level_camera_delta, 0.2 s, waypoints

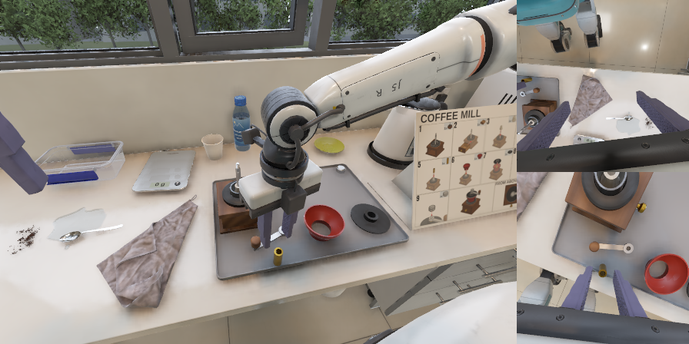R 37 369 240, 0 100 0, 89 0 47, 41. L -291 135 125, 0 100 0, -91 0 -41, 128. Base. Camera 466, 0 64 77, 100 0 0

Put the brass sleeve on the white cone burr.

R507519490500511500500 L500500500 B500500500
